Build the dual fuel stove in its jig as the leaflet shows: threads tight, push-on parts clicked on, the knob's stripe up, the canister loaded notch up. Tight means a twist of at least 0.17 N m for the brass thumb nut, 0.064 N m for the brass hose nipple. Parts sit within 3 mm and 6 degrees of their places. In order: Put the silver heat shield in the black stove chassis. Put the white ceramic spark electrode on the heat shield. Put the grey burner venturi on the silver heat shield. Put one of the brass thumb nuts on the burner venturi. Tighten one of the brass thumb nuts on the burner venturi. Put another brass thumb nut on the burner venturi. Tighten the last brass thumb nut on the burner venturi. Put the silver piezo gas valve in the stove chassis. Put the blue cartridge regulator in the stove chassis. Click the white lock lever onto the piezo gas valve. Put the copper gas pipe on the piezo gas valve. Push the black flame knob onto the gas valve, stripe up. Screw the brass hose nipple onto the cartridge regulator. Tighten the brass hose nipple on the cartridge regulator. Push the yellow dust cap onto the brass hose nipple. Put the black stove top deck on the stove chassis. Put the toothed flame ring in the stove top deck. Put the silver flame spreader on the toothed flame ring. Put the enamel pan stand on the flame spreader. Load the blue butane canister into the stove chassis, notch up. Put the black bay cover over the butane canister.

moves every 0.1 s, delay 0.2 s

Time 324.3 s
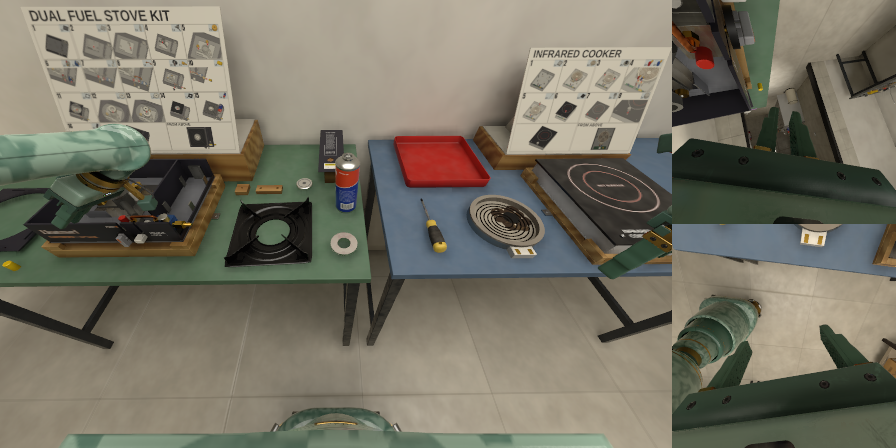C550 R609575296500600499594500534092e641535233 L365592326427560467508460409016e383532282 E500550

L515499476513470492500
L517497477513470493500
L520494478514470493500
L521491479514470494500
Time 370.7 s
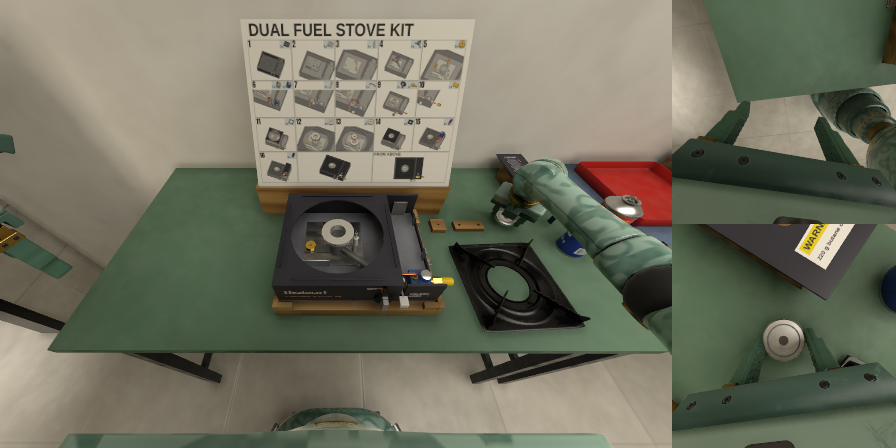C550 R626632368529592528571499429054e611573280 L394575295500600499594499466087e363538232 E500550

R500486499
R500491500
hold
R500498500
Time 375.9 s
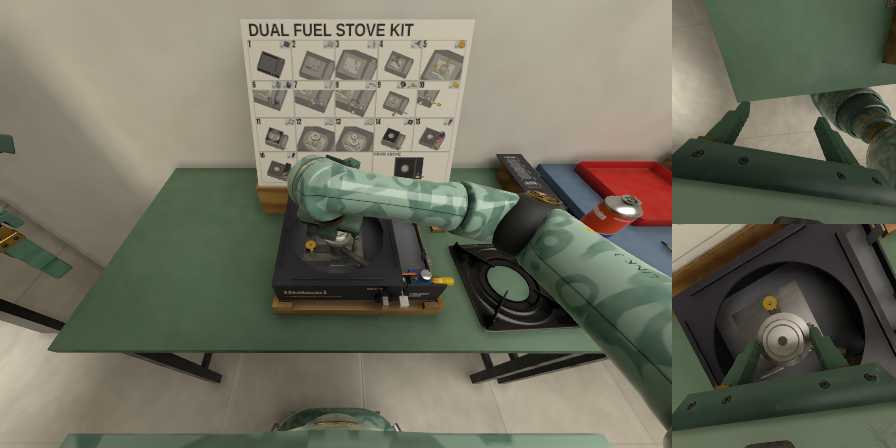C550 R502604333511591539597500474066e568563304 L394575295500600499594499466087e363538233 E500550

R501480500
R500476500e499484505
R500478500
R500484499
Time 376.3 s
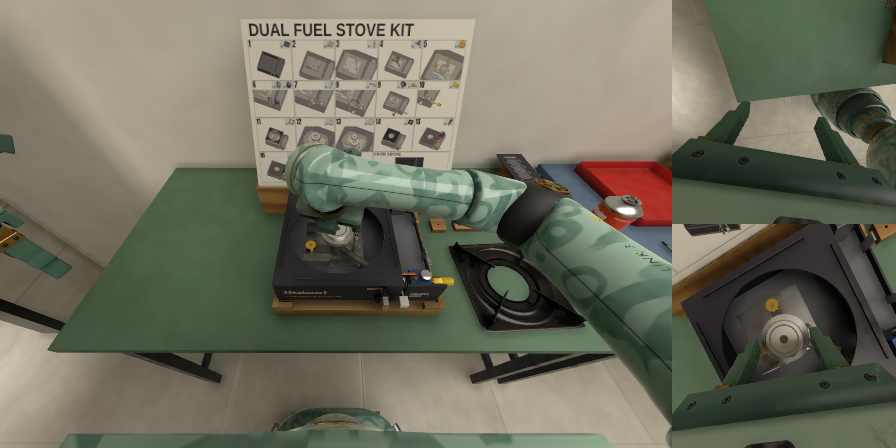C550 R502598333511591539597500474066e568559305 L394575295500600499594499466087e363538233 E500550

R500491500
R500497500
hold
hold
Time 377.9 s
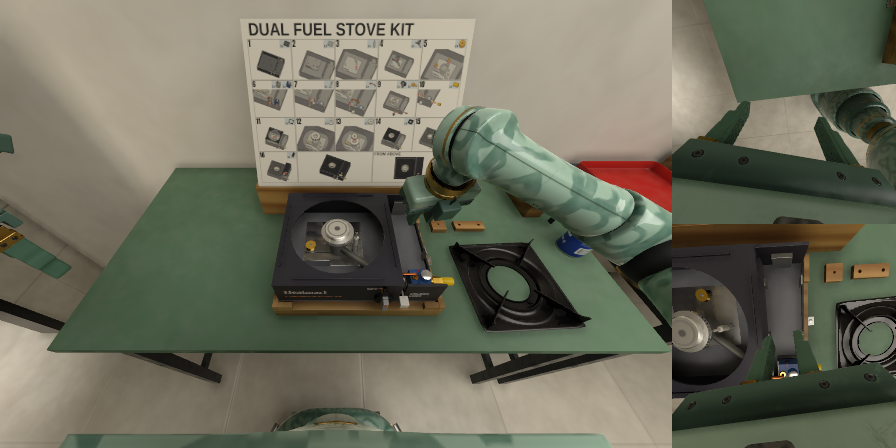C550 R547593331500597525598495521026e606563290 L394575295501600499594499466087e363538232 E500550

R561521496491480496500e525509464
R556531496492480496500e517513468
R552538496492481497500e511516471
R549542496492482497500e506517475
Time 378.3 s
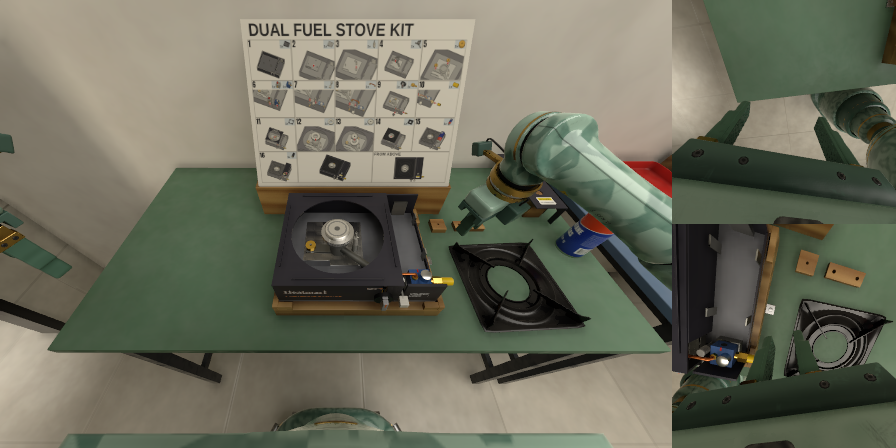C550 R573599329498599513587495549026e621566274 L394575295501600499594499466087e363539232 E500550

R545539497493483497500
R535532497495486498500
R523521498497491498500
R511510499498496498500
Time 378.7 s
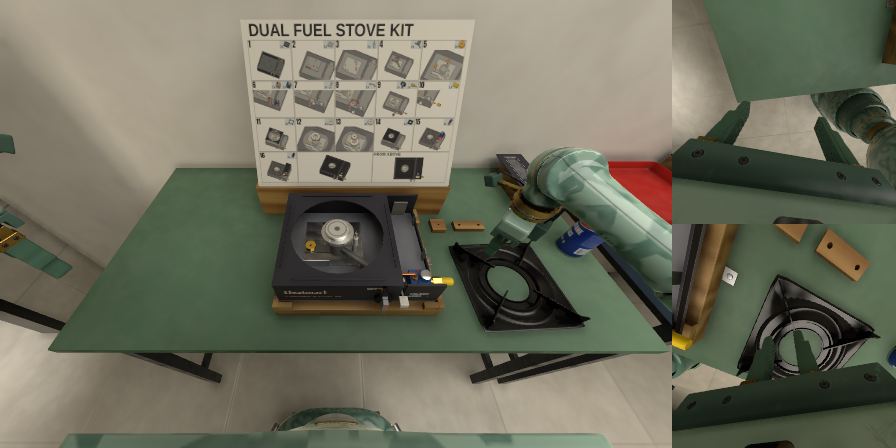C550 R592616328499600502571500570026e624573263 L394575295501600499594499466087e363538232 E500550

R503503500
R500500500500500500500
hold
hold
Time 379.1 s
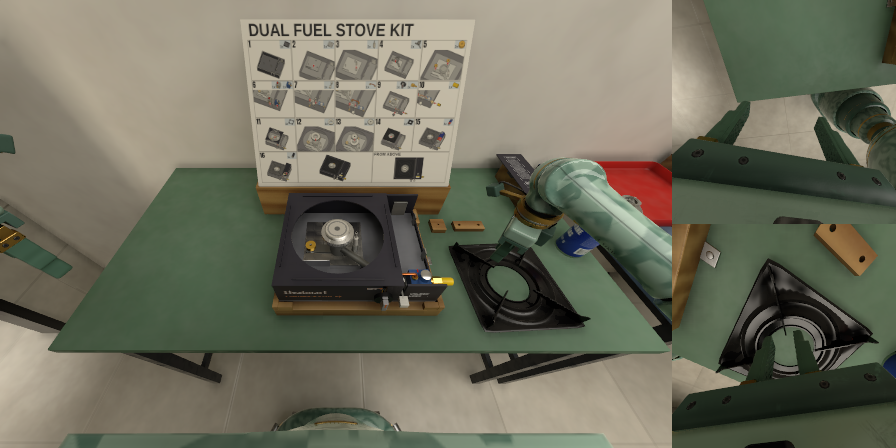C550 R597620327500600499567500574026e624574261 L394575295500600499594499466087e363538232 E500550

R500505500
R499511500
R499520501
R500526501499500499500
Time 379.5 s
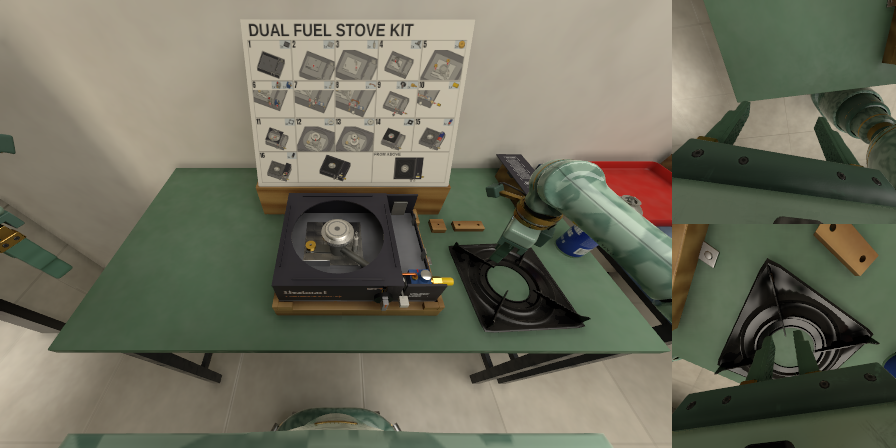C550 R597621328500600499567500574026e624575261 L394575295500600499594499466087e363538233 E500550

R500528500e490517497
R500525499
R500518499
R500509500
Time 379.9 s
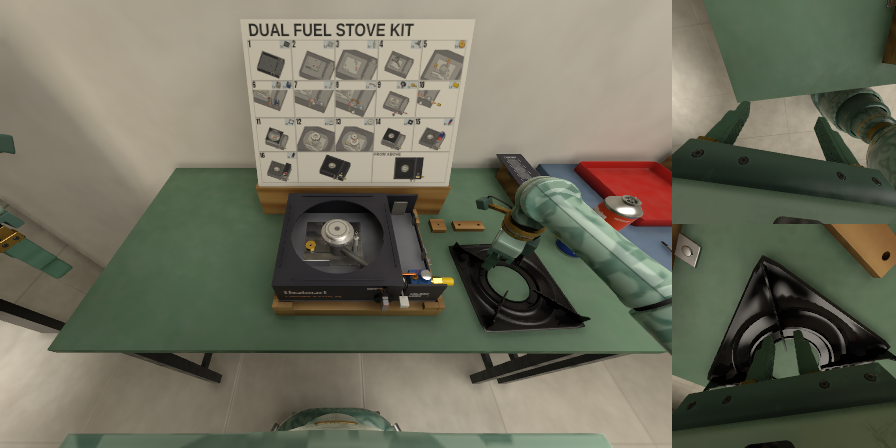C550 R596632328501600498567501574026e621580261 L394575295500600499594499466087e363538232 E500550

R500504500
hold
hold
R500500500500501500474
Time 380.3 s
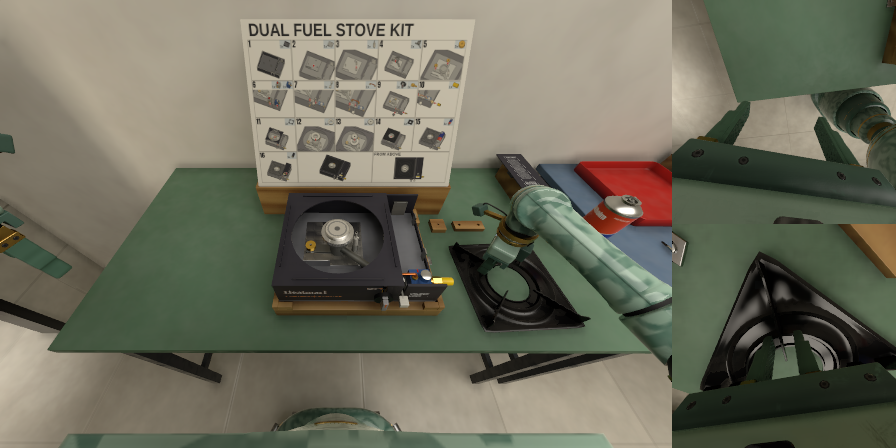C550 R596635328501600498567501574026e619583260 L394575295500600499594499466087e363538233 E500550

hold
hold
hold
hold
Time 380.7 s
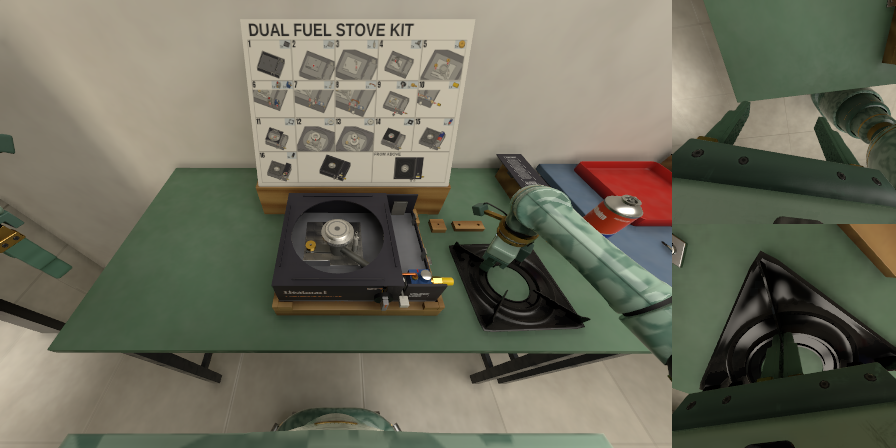C550 R596635328501600498567501574002e619583260 L394575295500600499594499466087e363538233 E500550

hold
R500497499
R500493499
R500487500
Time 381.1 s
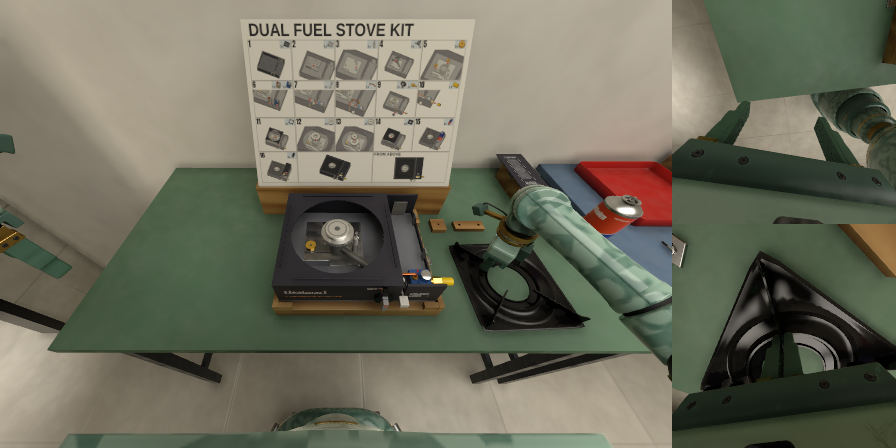C550 R596635328501600498567501574002e619583260 L394575295500600499594499466087e363538233 E500550

R500482500
R500481500
R500484500
R500490499
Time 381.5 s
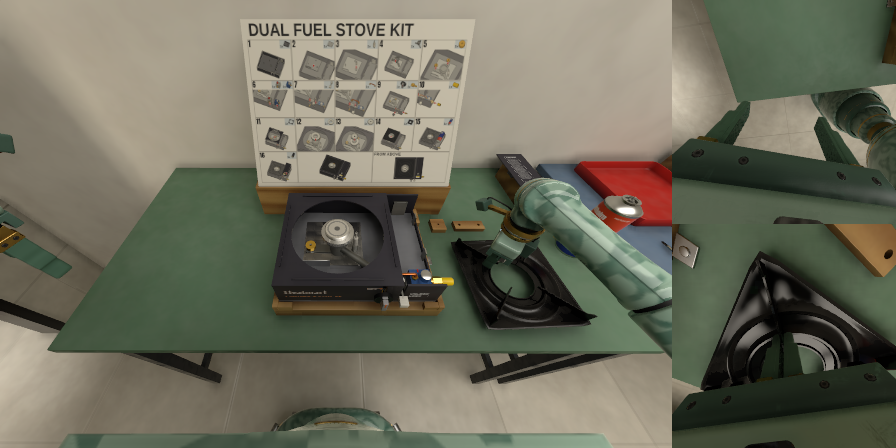C550 R596630328500600499567501574002e620581260 L394575295500600499594499466087e363538232 E500550

R500495499
hold
hold
R497495500500497499500
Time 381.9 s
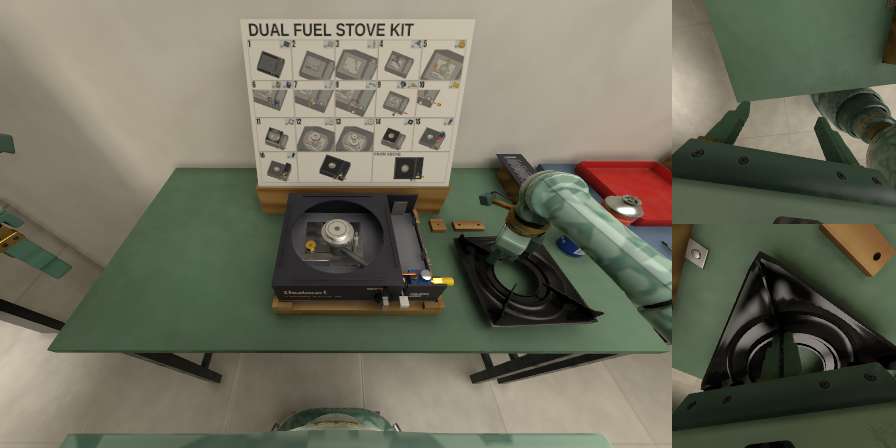C550 R596627328500600499567501574002e622578261 L394575295500600499594499466087e363538232 E500550

R492490499500494499500
R486484499500491500500
R481479499500488500500
R475472499500484500500
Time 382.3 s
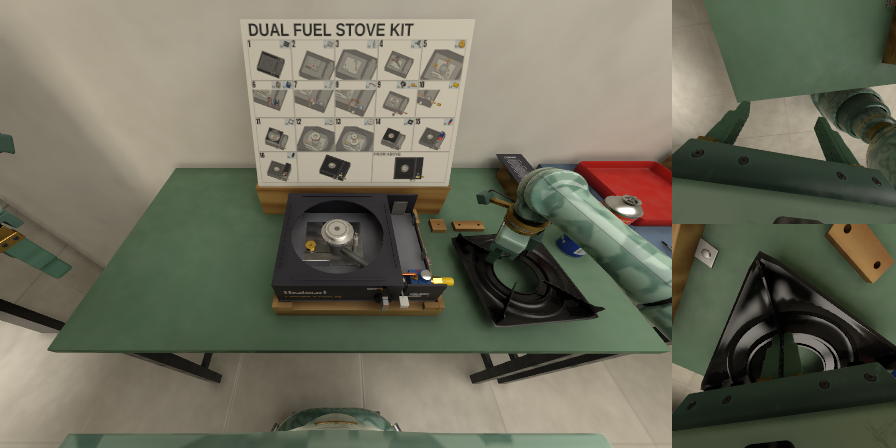C550 R594624327501600499563500578002e622578261 L394575295500600499594499466087e363538232 E500550

R470467498499481500500
R467465498499479500500
R466464498500478500500e493487522
R464465498500478500500e491486524
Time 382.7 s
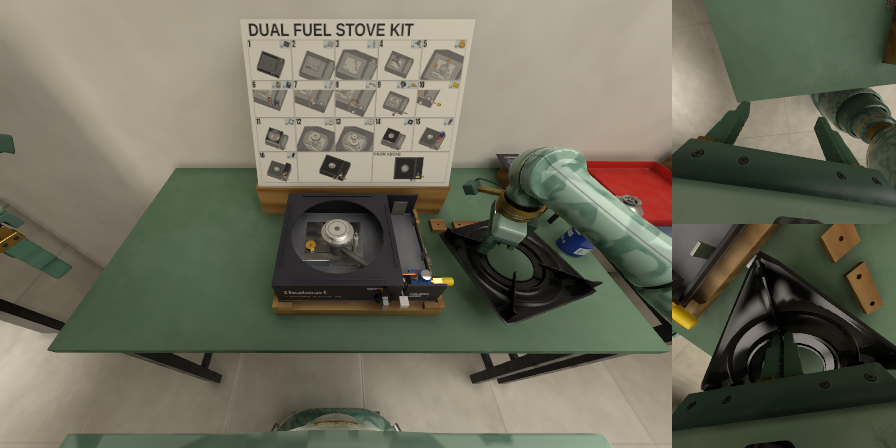C550 R583613327501600499542500591002e621574267 L394575295500600499594499466087e363538232 E500550

R463468498500478500500e492479525
R460473498500478500500e490478526
R458477497500478500500e487479526
R455484497500478500500e480486527
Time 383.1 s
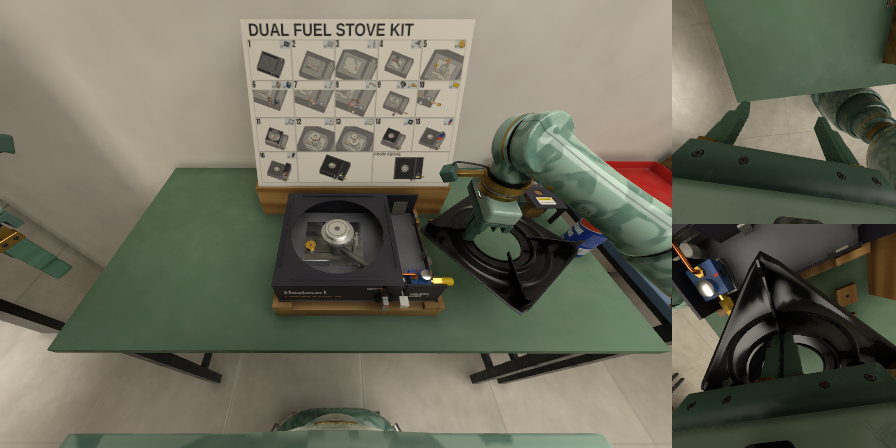C550 R568599326501600500511500599002e618567277 L394575295500600499594499466087e363538232 E500550

R454490498500478500500e477488526
R452495498500478500500e472494525
R451497497500478500500
R451498497500478500500
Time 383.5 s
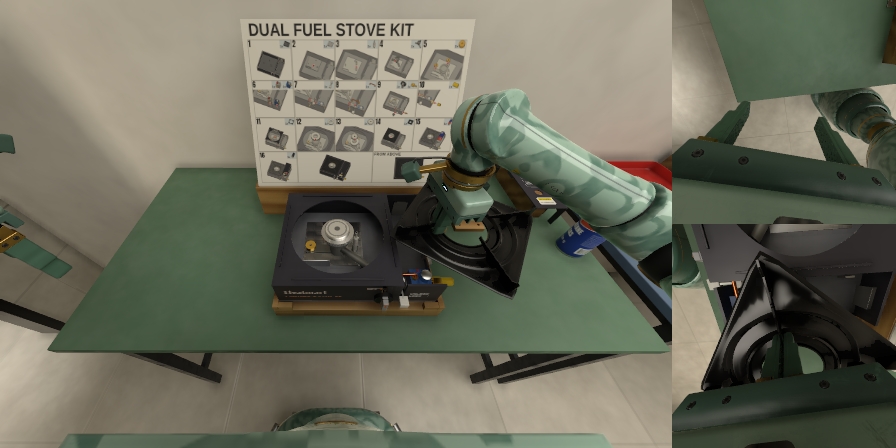C550 R547593325501600500475500597002e607560291 L394575295500600499594499466087e363538232 E500550

R451499497501479501500e465498520
R450499497501480501500
R451498498501481500500
R451499498501484500500
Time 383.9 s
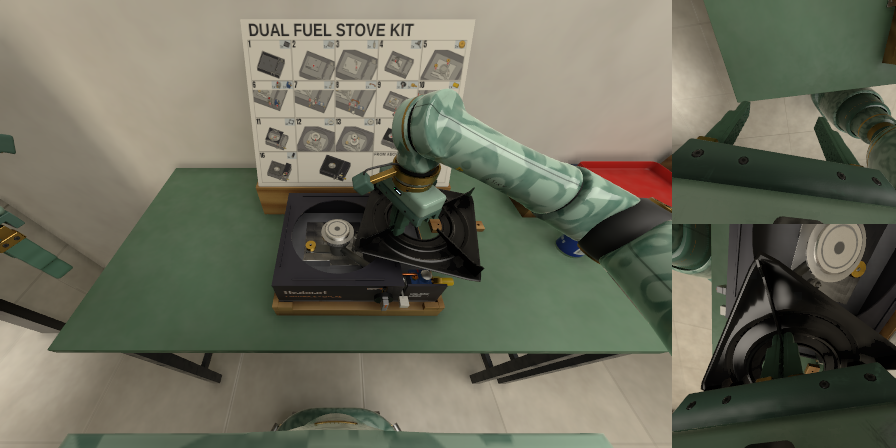C550 R529593324500600501449499586002e595560297 L394575295500600499594499466087e363538232 E500550

R452500498501488500500e456506510
R453504497501492501500
R456507497500495501500
R463509498
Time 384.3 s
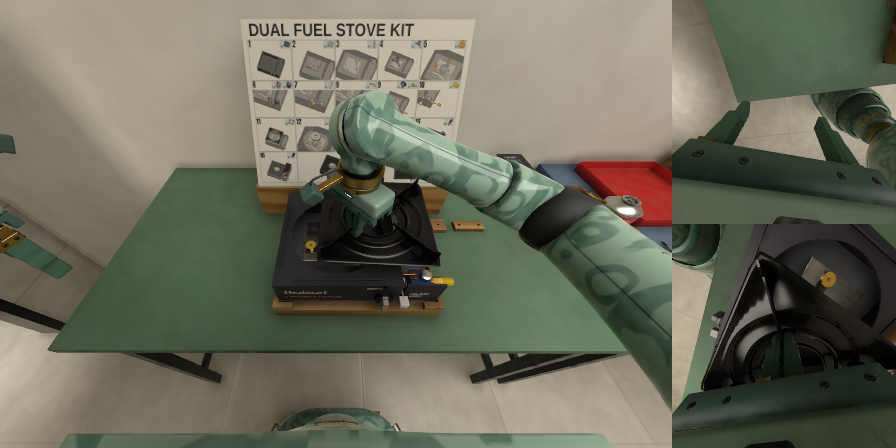C550 R508594323500600501431499573002e577560303 L394575295500600499594499466087e363538232 E500550

R471509498501500500500
R481509499
R489507499
R495504500
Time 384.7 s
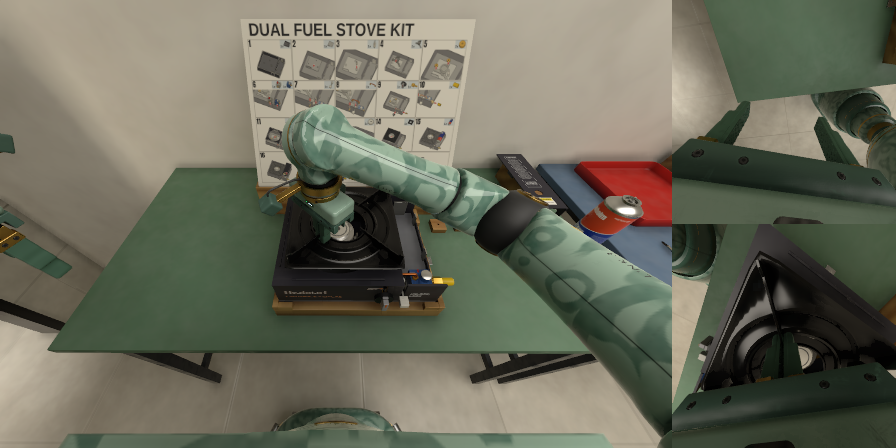C550 R494598322500600501429499570002e562563304 L394575295500600499594499466087e363538232 E500550

hold
hold
hold
hold
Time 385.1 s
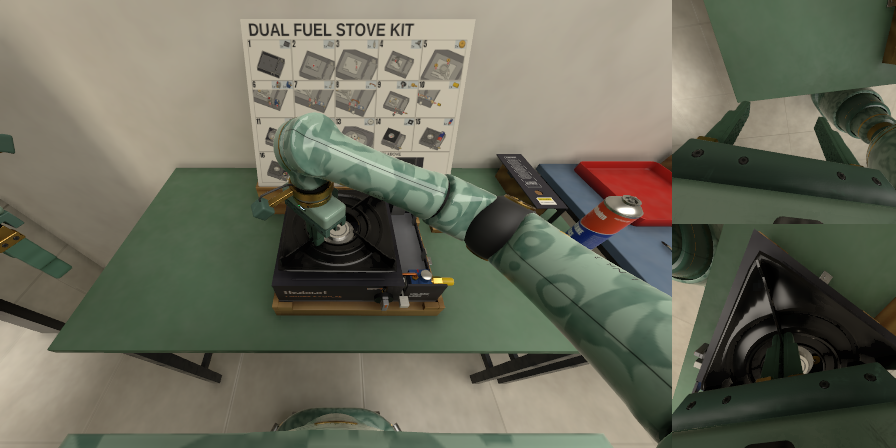C550 R491599322499600501429499571002e559565303 L394575295500600499594499466087e363538232 E500550

R501503498501500498500
R501506498501500497500
R501506498
R500504499e498507497
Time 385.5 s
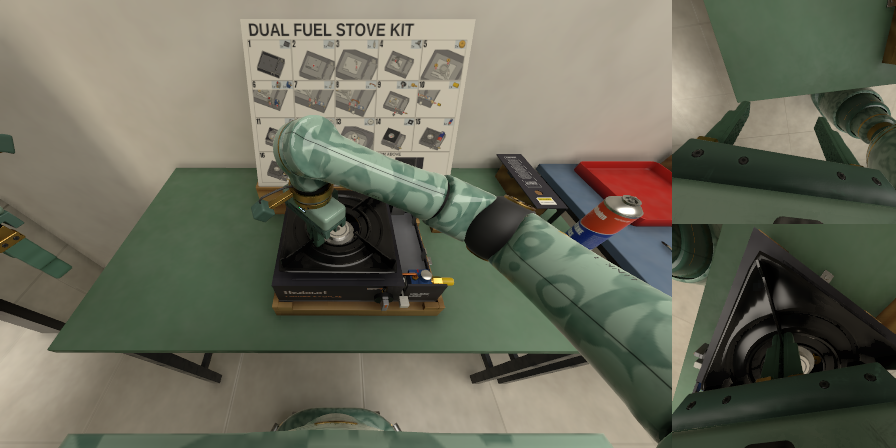C550 R492601322501600501429499571002e559565303 L394575295500600499594499466087e363538232 E500550

R500505500e498509497
R500507500e499508497
R501508499501500499500
R501506499
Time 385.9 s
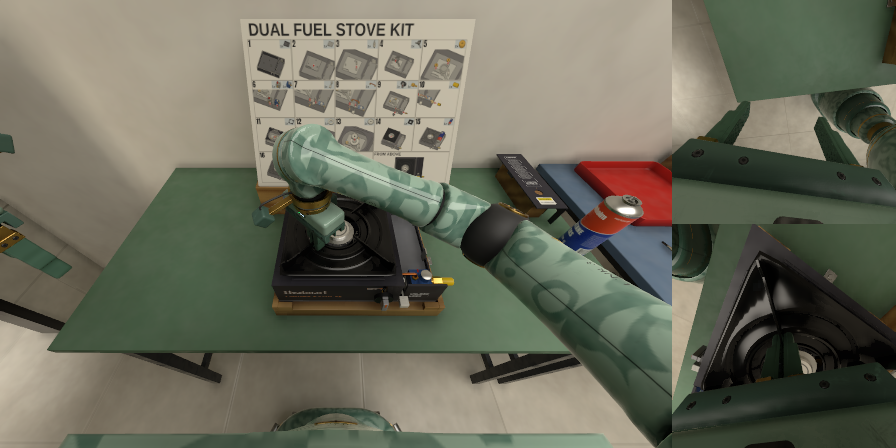C550 R492603322501600501429500571002e558567302 L394575295500600499594499466087e363538232 E500550

R500504499
R500502500
R500502500
hold
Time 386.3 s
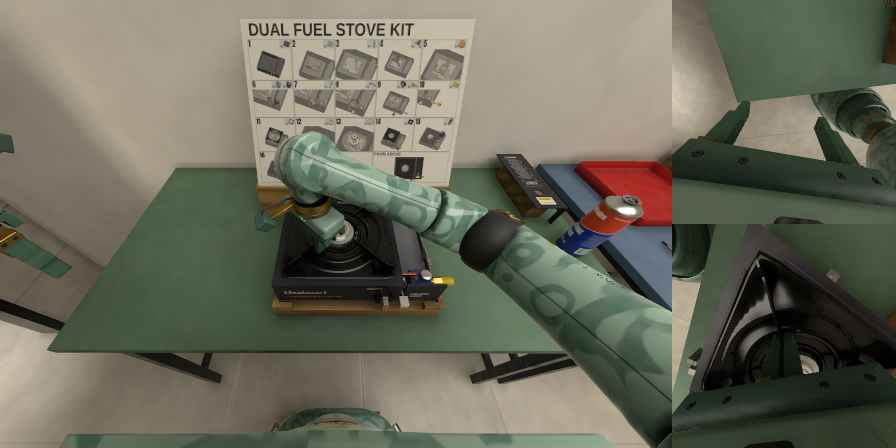C550 R492605322502600501429500571002e558569301 L394575295500600499594499466087e363538232 E500550

hold
R500501500501500500516
R500498500
R500493499
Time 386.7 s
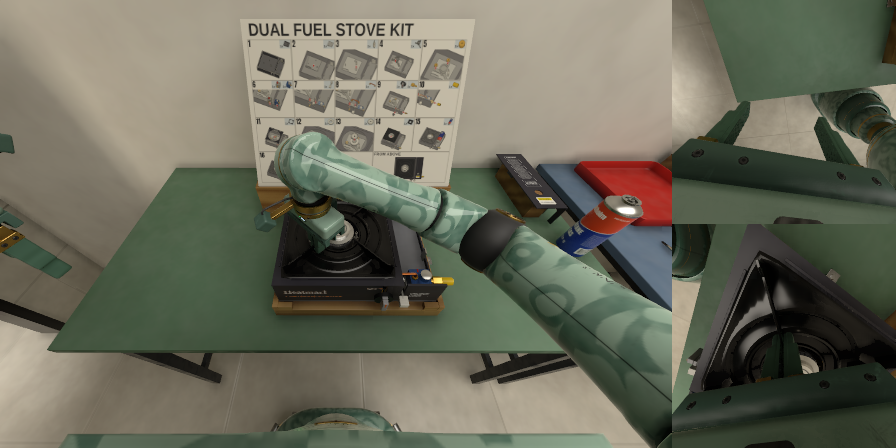C550 R492605322501600501429500570002e558569301 L394575295500600499594499466087e363538233 E500550

R500487499
R500481500
R500476500
R500478500
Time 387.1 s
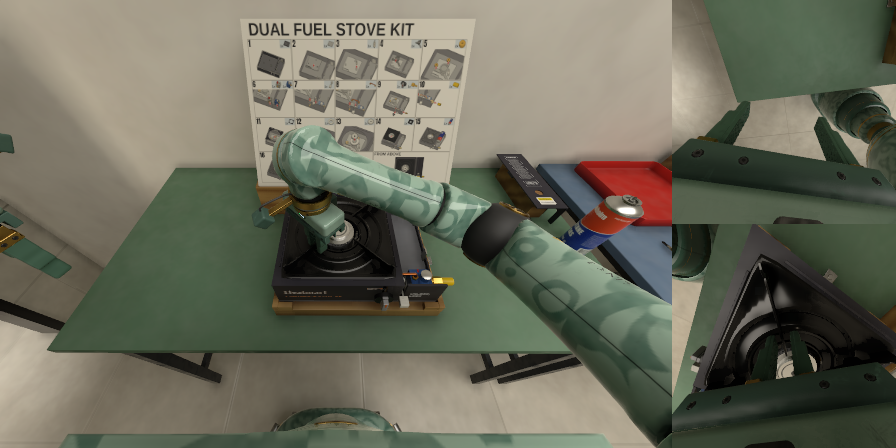C550 R491602321501600502429500570018e558567302 L394575295500600499594499466087e363538232 E500550

R500484500
R500491500
hold
hold
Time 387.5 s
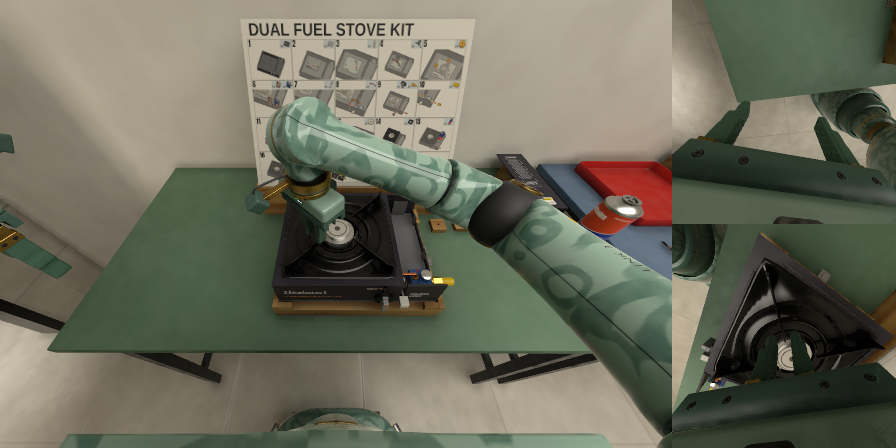C550 R491594322502600502429499570018e559559305 L394575295500600499594499466087e363538232 E500550

hold
R511500500502500498540
R523500501504500496540e520489503
R540499502507500493540e533484503
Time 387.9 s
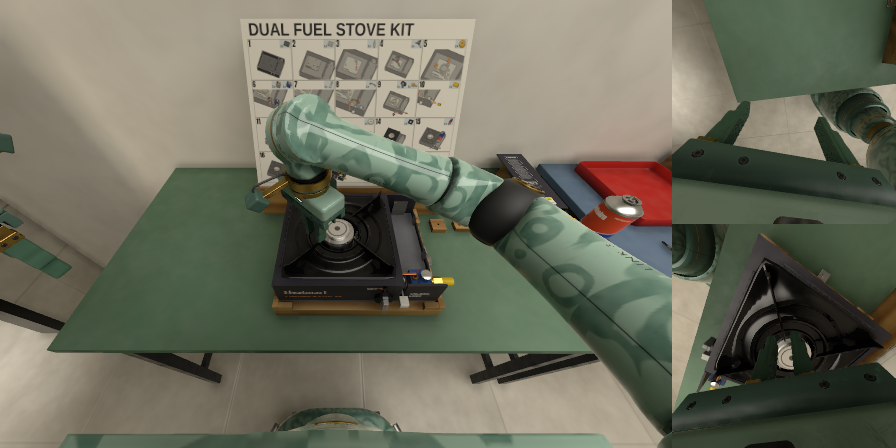C550 R492594322502600502429500570021e559559305 L394575295500600499594499466087e363538232 E500550

R555498503510500490533e542484500
R565498504512499488500e548481497
R568498504512499487500e549476494
R571498504513500486500e550478490
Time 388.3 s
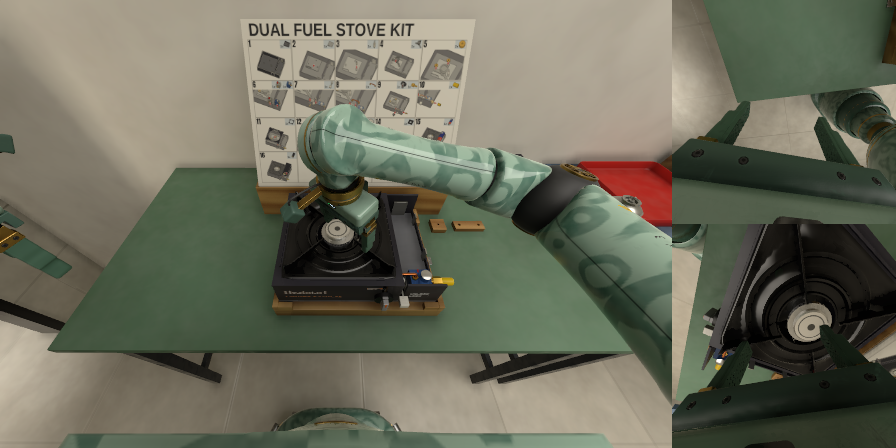C550 R510594323513598515429499570092e572554306 L394575295501600499594499466087e363538232 E500550

R571498505513500486500e548479486
R569498504512500486500e546482482
R570497504513500486500e546486477
R570496504513500486500e545489473
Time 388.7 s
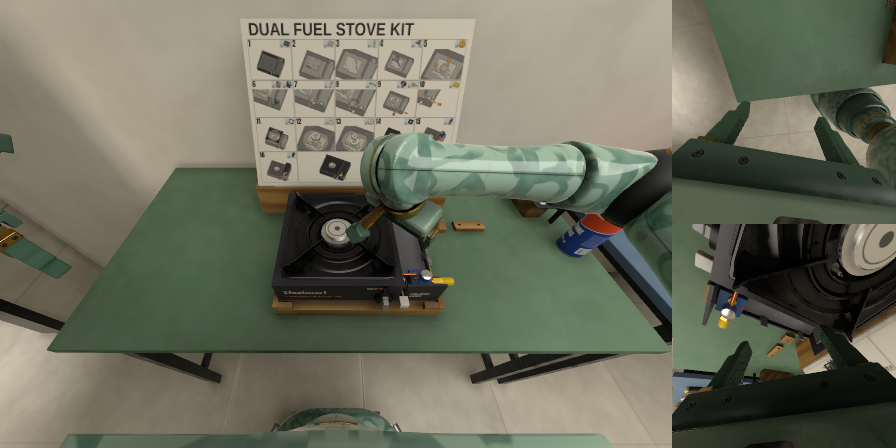C550 R539593325530590533428499569092e593545302 L394575295501600499594499466087e363538232 E500550

R571496504513500486500e546496467
R570496504513500486500
R569496504513500486500
R570498503514500486500
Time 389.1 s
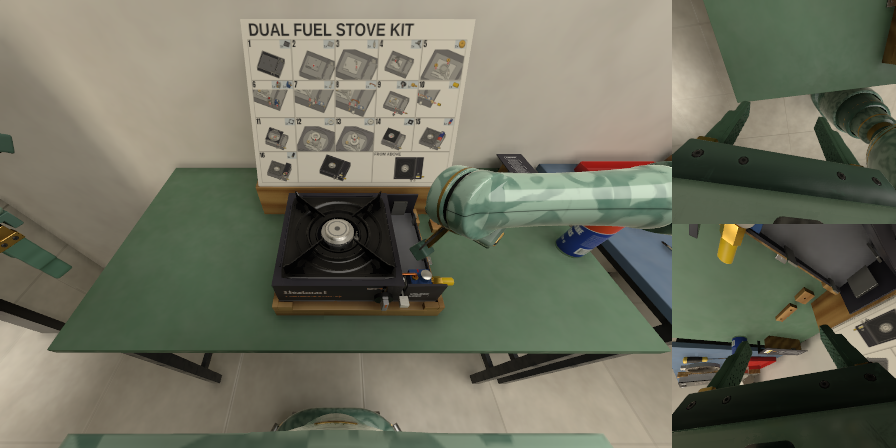C550 R568592327545575548427499569092e612542290 L394575295501600499594499466087e363538232 E500550

R570500503514500486500
R569505503514500486500
R565510503514500486500
R563518503514500485500
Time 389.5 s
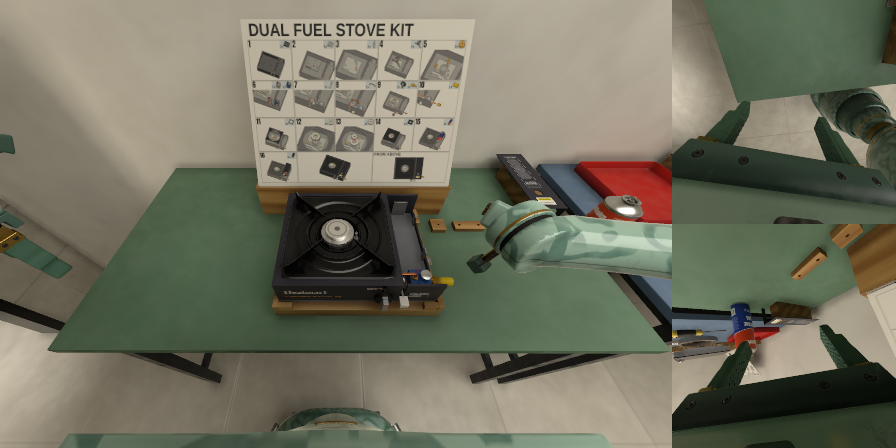C550 R597592329557555561427499569092e629547270 L394575295501600499594499466087e363538233 E500550

R561525502514499485500
R559529502513499486500
R557529502513499487500
R555528501513499487500
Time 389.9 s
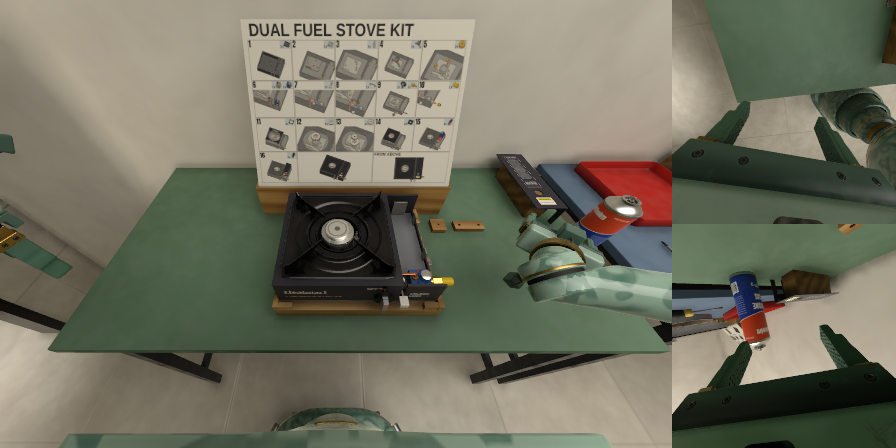C550 R623601331566529570427500569092e636548254 L394575295501600499594499466087e363538232 E500550

R550526500511499488500
R538520500508499491500
R525513500506499494500e495510509
R513506500
